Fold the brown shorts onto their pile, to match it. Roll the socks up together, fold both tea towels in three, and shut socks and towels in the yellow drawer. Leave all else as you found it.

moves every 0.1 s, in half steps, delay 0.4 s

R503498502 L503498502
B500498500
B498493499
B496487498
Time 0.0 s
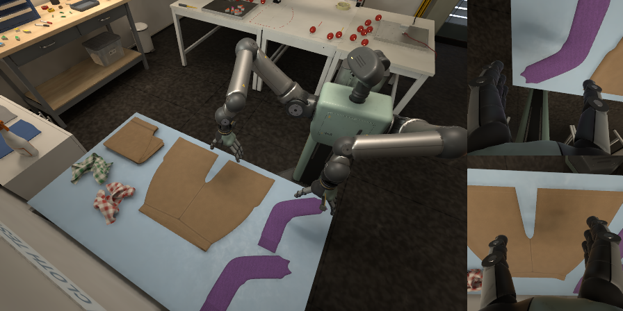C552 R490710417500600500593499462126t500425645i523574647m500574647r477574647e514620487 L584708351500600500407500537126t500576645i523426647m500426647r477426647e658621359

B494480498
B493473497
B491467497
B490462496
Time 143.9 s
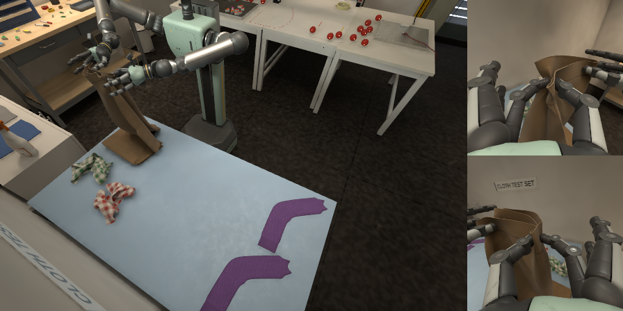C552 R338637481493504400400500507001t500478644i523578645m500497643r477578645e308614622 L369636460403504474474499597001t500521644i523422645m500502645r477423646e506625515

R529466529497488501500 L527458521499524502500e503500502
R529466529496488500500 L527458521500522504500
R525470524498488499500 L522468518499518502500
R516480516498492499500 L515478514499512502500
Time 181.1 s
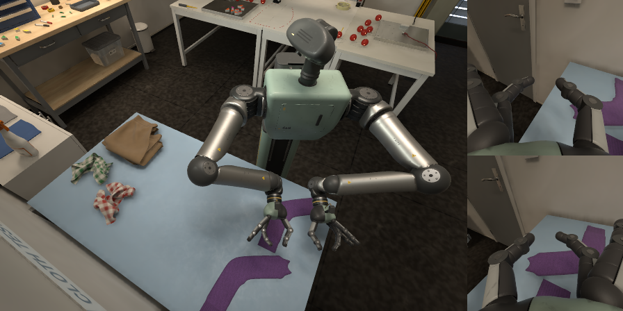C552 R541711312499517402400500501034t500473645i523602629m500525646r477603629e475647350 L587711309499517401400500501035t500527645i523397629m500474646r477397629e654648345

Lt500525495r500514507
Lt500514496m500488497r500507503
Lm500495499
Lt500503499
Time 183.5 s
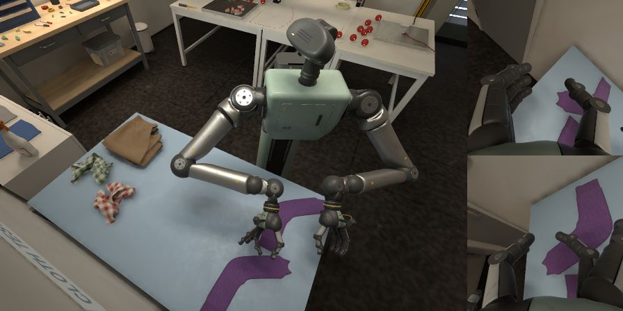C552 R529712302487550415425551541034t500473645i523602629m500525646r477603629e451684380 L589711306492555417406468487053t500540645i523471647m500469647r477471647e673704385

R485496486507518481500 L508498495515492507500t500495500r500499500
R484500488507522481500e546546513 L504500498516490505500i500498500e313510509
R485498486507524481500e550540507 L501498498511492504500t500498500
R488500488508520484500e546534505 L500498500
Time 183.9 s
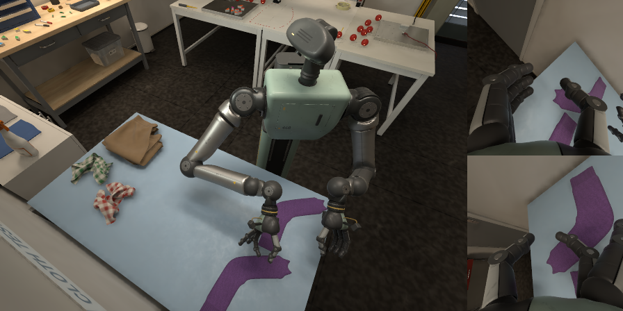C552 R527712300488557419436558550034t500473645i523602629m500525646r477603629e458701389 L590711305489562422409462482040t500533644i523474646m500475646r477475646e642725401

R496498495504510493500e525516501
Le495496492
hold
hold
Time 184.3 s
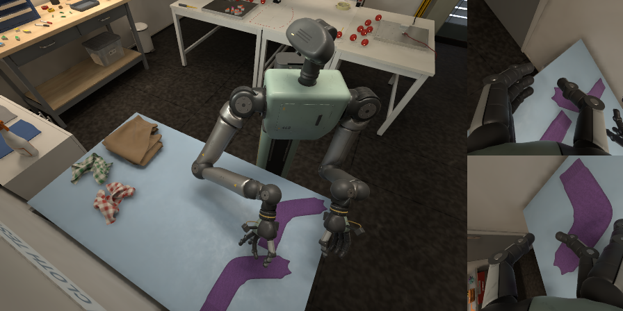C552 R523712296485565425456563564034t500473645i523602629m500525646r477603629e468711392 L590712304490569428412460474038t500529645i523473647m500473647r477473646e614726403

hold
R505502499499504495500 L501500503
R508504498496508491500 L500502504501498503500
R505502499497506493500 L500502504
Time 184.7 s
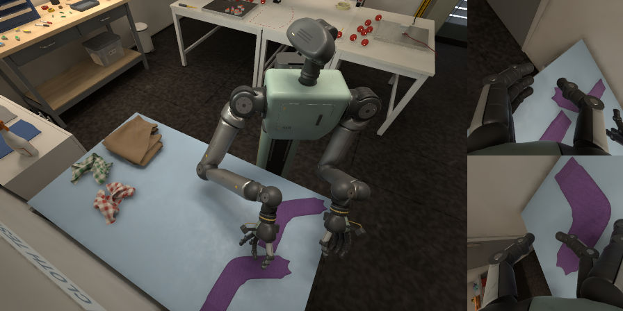C552 R522712296484565426457563565034t500473645i523602629m500525646r477603629e469711392 L590712304491569428412460474038t500529645i523473647m500473647r477473646e613725402

L498500503501498503500
hold
hold
hold
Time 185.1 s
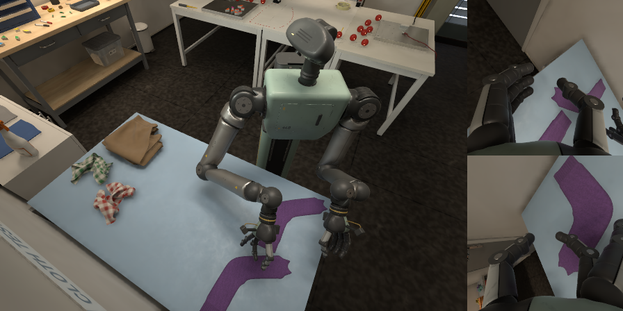C552 R523713295484565426462566565034t500473645i523602629m500525646r477603629e468710391 L590713304490569428413459473038t500529645i523473647m500473647r477473646e613726402

hold
R503498502
R505498503
hold
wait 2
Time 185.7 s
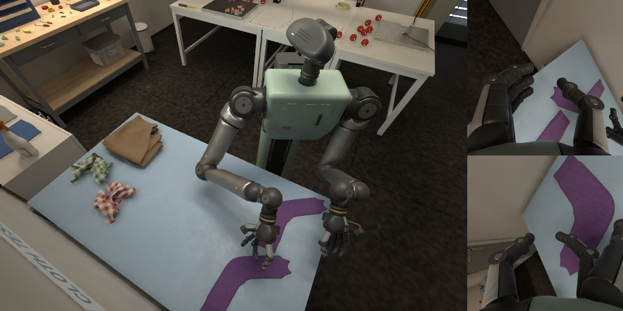C552 R523713295484565426462566565034t500473645i523602629m500525646r477603629e468710391 L590713304490569428413459472038t500529645i523473647m500473647r477473646e614726402

R497498498503506495500e523516504 L500500500502496501500
R491498495506512490500 L497500498505492503500
R487500490508518486500e549528504 L491502495509488505500e496496488
R482500487509522482500e554526500 L489504496510486506500e502496485
R480500486510524480500e551518493 L489506496512484507500e500494484
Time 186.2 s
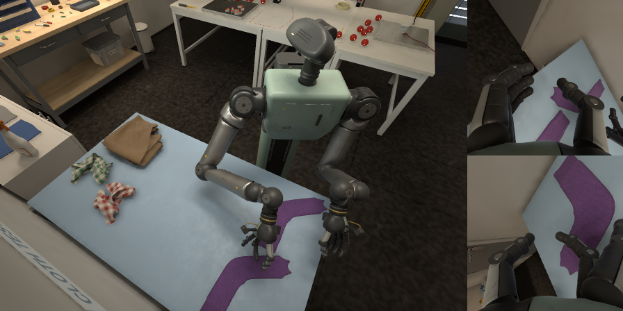C552 R523713295484566426465566567034t500473645i523602629m500525646r477603629e470711392 L590713304491569428414459471038t500529645i523473647m500473647r477473646e614725402

R480500486511524478500e547512488 L489504496511484509500e500494481
R480498486511524478500 L487504494511484509500e502494480
R480500486511524481500 L490504494510484506500e499492478
R480500486511524481500 L490504494510484506500e499492478
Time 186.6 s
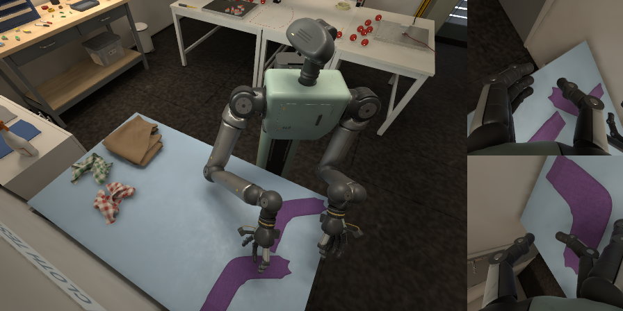C552 R520714293483572433481565574034t500473645i523602629m500525646r477603629e481716392 L588714303494573432418458461038t500529645i523473647m500473647r477473646e612724399

R480500486510524480500 L490502494512484507500e502492480
R482500487510524480500 L490504497512484507500
R482502487510524480500 L490504497510484506500
R482502487506528483500 L490502497509486508500e494492482
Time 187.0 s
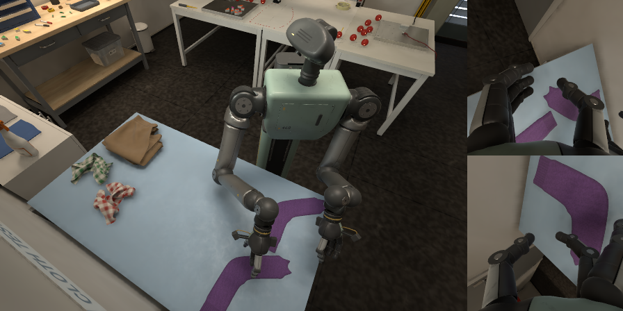C552 R515714290483580443505559581034t500473645i523602629m500525646r477603629e490717388 L585715301498579438426457448038t500529645i523473646m500473647r477473646e612723396

R482502487504530486500 L490502497508488507500
R480502486503530488500 L490502497509490505500
R483502485503530488500 L492502498509490505500
R482504487503530488500 L492502498509488505500e502492485
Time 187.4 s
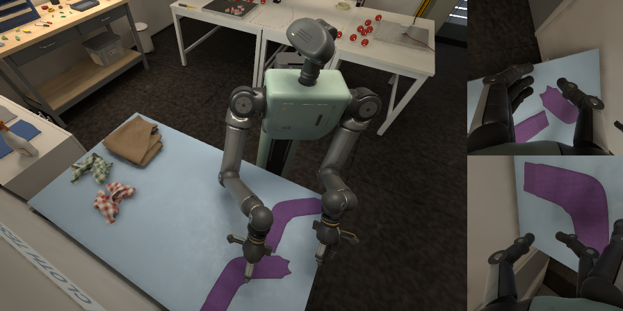C552 R511715286487587452531549581034t500473645i523602629m500525646r477603629e495716384 L583717300500584446437458435038t500529645i523473646m500473647r477473646e611721392

R482504487503530488500 L493504496509488505500e508494484
R485504486504530486500 L493502496507488504500
R485504486504530486500 L493502496508488507500
R483506485503530488500 L493502496508488507500
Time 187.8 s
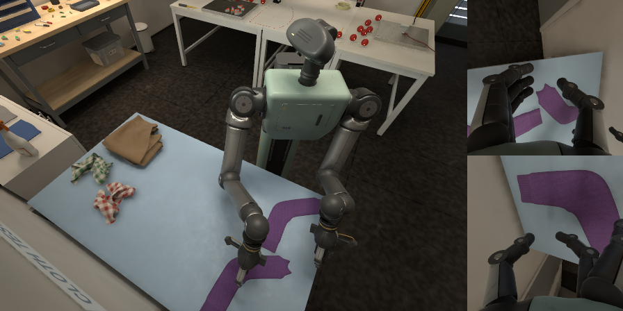C552 R507717283485589458554543572034t500473645i523602629m500525646r477603629e494713380 L580718299501588452445460427038t500529645i523473646m500473647r477473646e610720389

R482506487501530487500 L492504498509488505500
R482504487501530487500 L494502499509490505500
R483506485503530488500 L494502499509490505500
R483506485503530488500 L493502496507488504500e502490485
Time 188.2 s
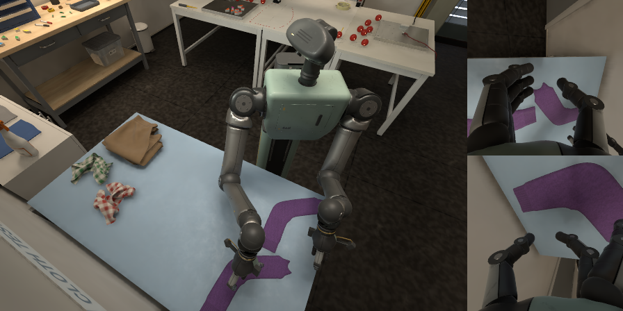C552 R503718279485592464573535559034t500473645i523602629m500525646r477603629e495710376 L579719298501590457453463420038t500529645i523473646m500473647r477473646e608718387

R485506486503530488500 L493502496507488504500e506492483
R485504486500532488500 L495502497508488507500e502492485
R484506488499532490500 L493502496508488507500
R482506487496530491500 L493502496509488505500
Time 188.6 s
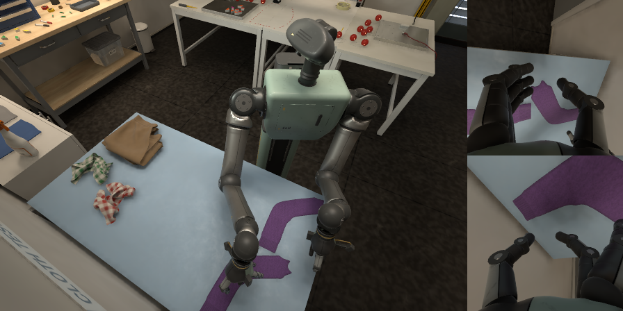C552 R499720276487594468586527543034t500473645i523602629m500525646r477603629e496707372 L577720297501593462461466415038t500529645i523473646m500473647r477473646e607716384

R482506487495532492500 L492504498509488505500e498490485
R482508487495532492500 L492504498509488505500
R482508487495532492500 L493502496509488505500
R484506488495532492500 L493502496508488507500
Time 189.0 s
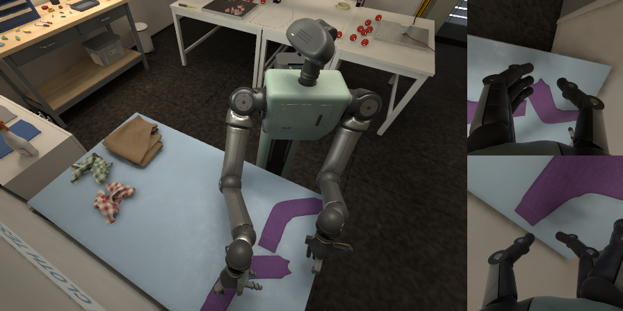C552 R495722273488595472596519521034t500473645i523602629m500525646r477603629e496704369 L575721296501595468470470410038t500529645i523473646m500473647r477473646e606714381

R484506488495532492500 L493504496508490507500
R484508488495532492500 L492504498509490505500e499488486
R485508486495532492500 L493502496509488505500e503488483
R483508485495532492500 L495502497509488505500e499488486
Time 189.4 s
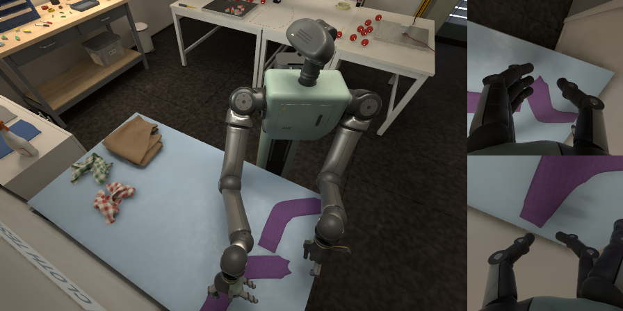C552 R491724269487595472599513497034t500473645i523602629m500525646r477603629e495702367 L573722294499597475480475405038t500529645i523473646m500473647r477473646e604712379

R482508487496532491500 L495502497508488507500
R484508488495530492500 L493502496508488507500
R484508488495530492500 L492504498509488505500
R487506490497524493500 L494502499505492503500
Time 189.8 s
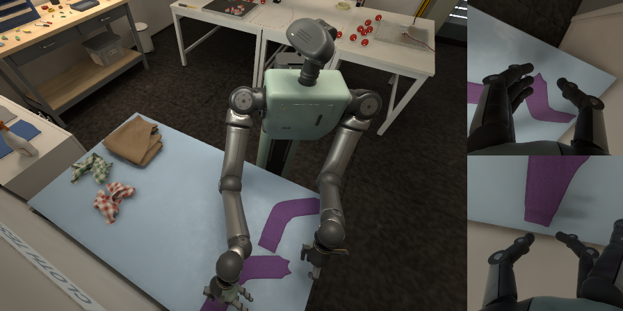C552 R487726266486595472596506472034t500473645i523602629m500525646r477603629e496700365 L572723293497598481489481402038t500529645i523473646m500473647r477473646e604710377

R492502493498516496500 L498500499503494502500
R498500499498508499500
hold
hold
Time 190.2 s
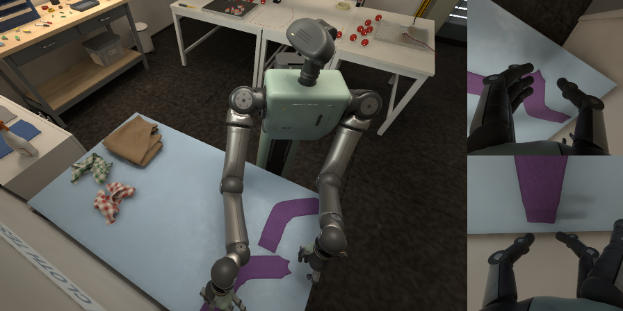C552 R483729263486595473586499450034t500473645i523602629m500525646r477603629e498697362 L569724292494599487499487401038t500529645i523473646m500473647r477473646e602708375

hold
L502500501
L501502498500498500500
L503504490499498497500
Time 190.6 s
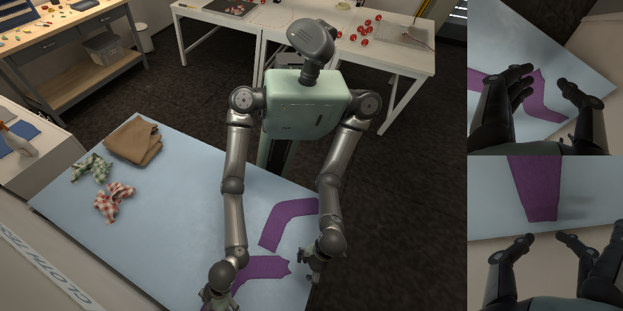C552 R483729262485595473584498447034t500473645i523602629m500525646r477603629e498696362 L569724292494599487500487401038t500529645i523473647m500473647r477473646e602708375

L505508480499498495500
L505514468498496492500e500480477
L502518462498496492500e495474474
L498522461497498493500e494470471
L491524464496498495500e495468469
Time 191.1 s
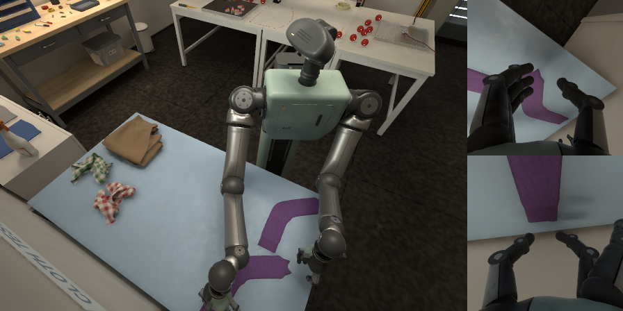C552 R483729262485595473585498447034t500473645i523602629m500525646r477603629e498696362 L570726289496599487501487401038t500529645i523473647m500473647r477473646e603707373

L485526470e496464467
L480526479501502503500e496462467
L477524488502504508500e497462470
L475520499502504508500e498466473
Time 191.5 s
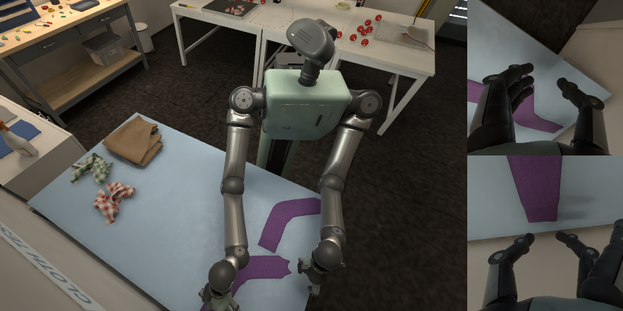C552 R483729262485595473585498447034t500473645i523602629m500525646r477603629e498696362 L570730281502599486503486401038t500529645i523473647m500473647r477473646e601701367

Re508490491 L474516508504504509500e500468477
L479510511505502508500e500474481
L487506511503502507500e502478485
L495502509502502504500e503486490
